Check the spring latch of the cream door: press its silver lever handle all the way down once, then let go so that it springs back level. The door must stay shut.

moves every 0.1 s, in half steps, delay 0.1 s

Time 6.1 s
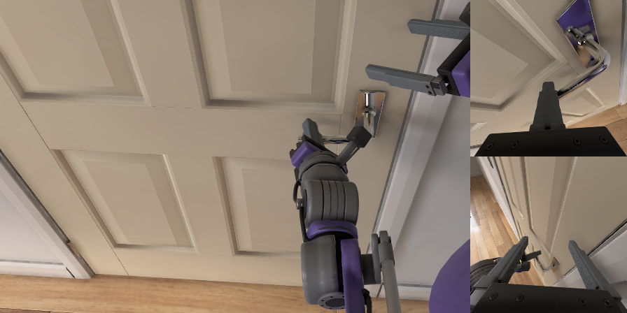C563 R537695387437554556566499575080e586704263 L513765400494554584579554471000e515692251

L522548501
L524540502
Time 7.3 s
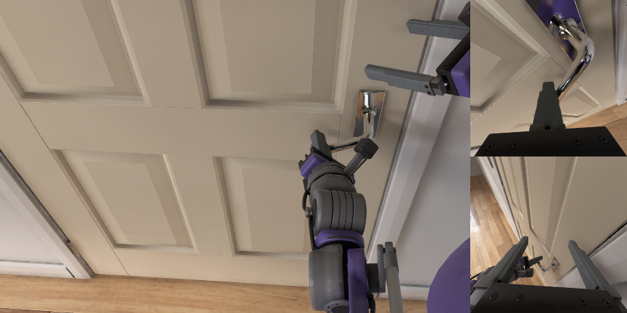C563 R537695387437554556566499575080e586704263 L516773400494555583579554470000e514693257

L483418506
L491408504
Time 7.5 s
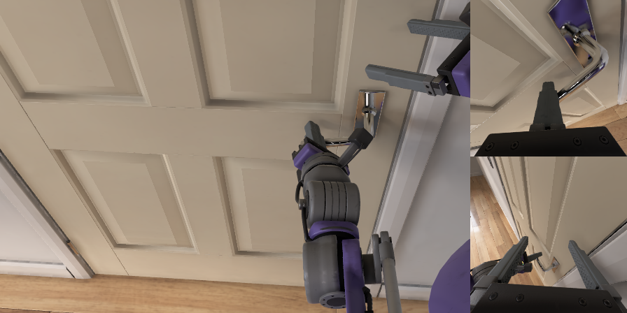C563 R537695387437554556566499575080e586704263 L514765401494555583579554470000e515693254

L497406494500500500540
L496416463500500500540
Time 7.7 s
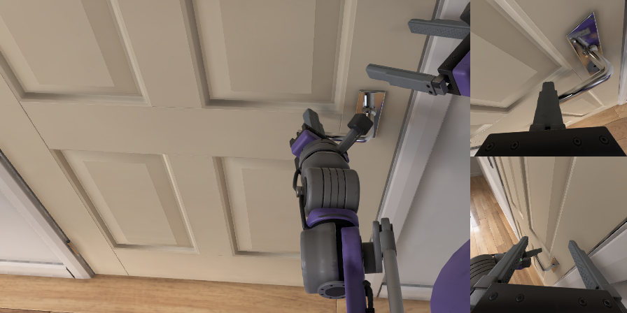C563 R537695387437554556566499575080e586704263 L513756401494555583579554470000e515692250

L495432430502500501540
L496450407503500499540
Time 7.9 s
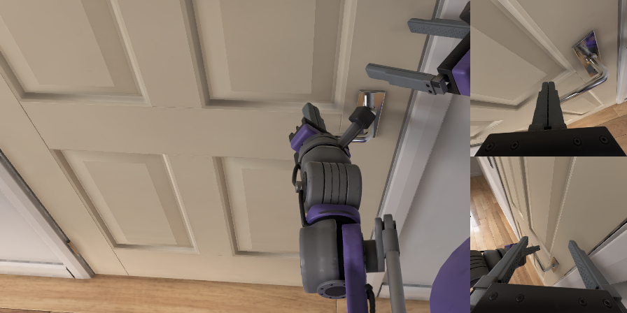C563 R537695388437554556566499575080e586704263 L513747396494556583579553469007e515693244

L498468400503500499540
L497484406500500500540
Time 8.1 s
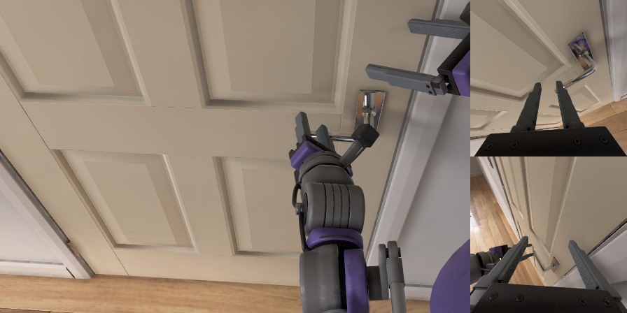C563 R537695387437554556566499575080e586704263 L513743385495555583579553470036e515694233

L497494422500500500537
L498498455
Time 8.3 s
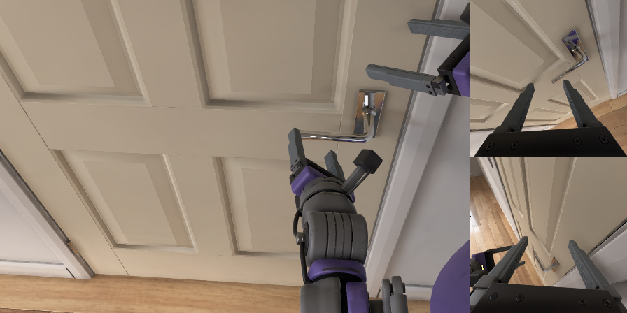C563 R537695387437554556566499575080e586704263 L512741376495555583579554470065e515697222

hold
hold
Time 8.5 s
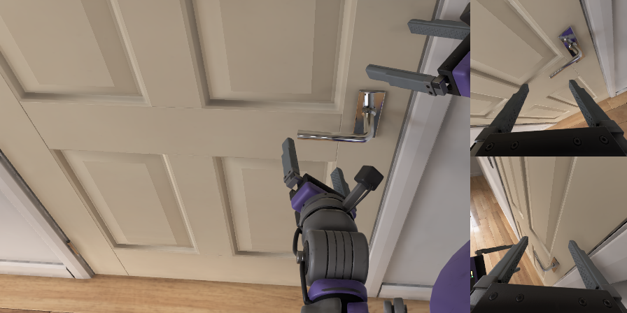C563 R537695387437554556566499575080e586704263 L512741372495555583579554470080e515699216

hold
hold
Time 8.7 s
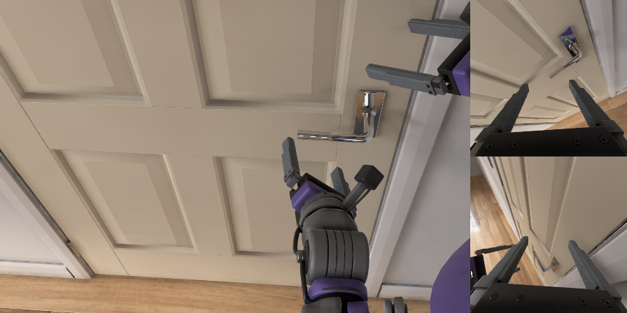C563 R537695387437554556566499575080e586704263 L512741372495555583579554470080e515699216

hold
hold
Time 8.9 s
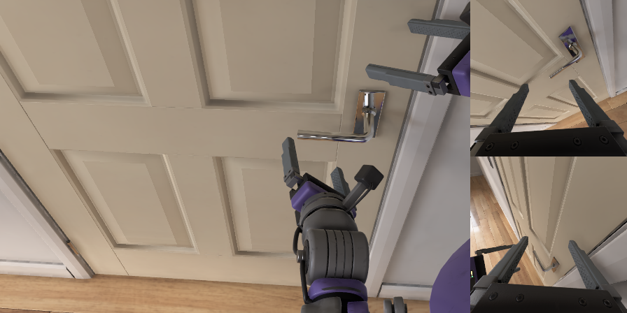C563 R537695387437554556566499575080e586704263 L512741372495555583579554470080e515699216

hold
hold
